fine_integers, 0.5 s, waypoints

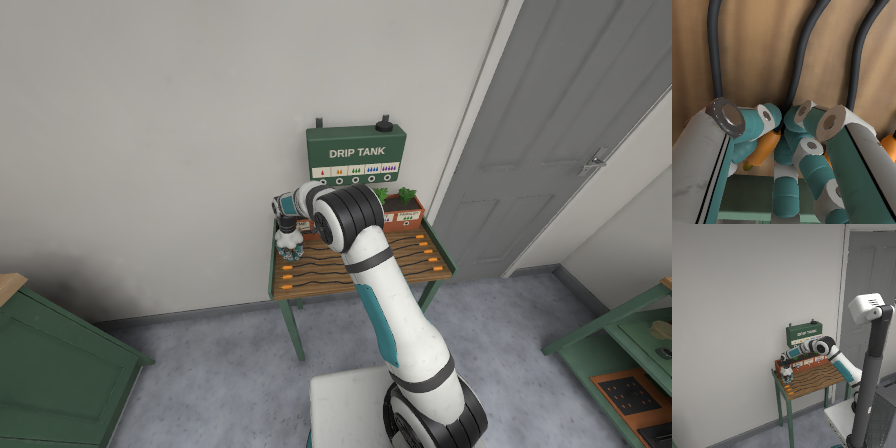R 613 275 18, -5 5 -100, -70 71 7, 8, tips 0 -17 148, 13 -4 148, 6 5 151, -5 10 151, -26 -11 147. Base. Camera 23 176 732, 72 -10 -68, -14 -99 0
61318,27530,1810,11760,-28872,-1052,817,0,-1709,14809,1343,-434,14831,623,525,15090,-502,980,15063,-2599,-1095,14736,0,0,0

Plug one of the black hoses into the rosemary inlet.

61203,27397,3462,11707,-28684,-849,0,0,-859,14451,266,-48,14289,-204,-297,14501,256,-363,14502,-1760,-585,14431,-20,-68,-6
